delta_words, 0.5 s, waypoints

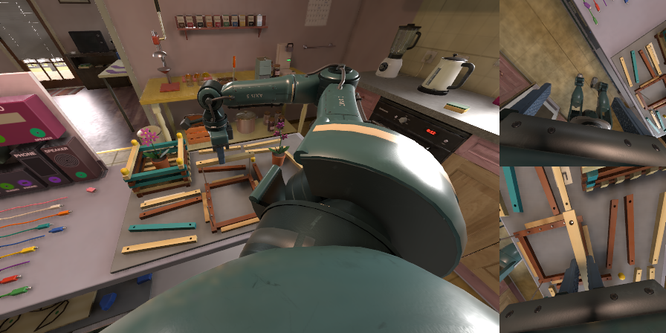R -97 365 432, 0 100 -1, -29 1 96, 15. L -387 107 -36, 0 100 0, 52 0 86, 110. Base. Head -59 43. Camera 513, 0 68 73, 100 0 0

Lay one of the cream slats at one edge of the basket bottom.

R down 49 close 15
